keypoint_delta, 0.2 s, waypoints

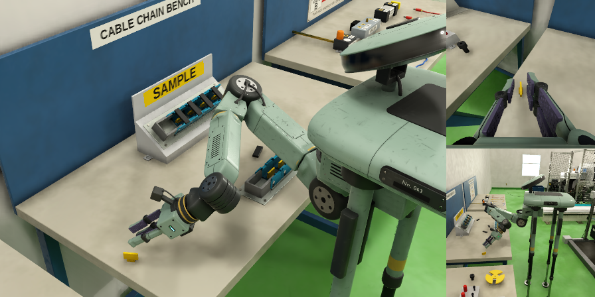R -199 843 887, -78 61 11, 14 0 99, 24. Base. Camera 930, 0 56 83, 100 0 0

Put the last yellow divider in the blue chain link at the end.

R494500502506506498506506498 B500500500
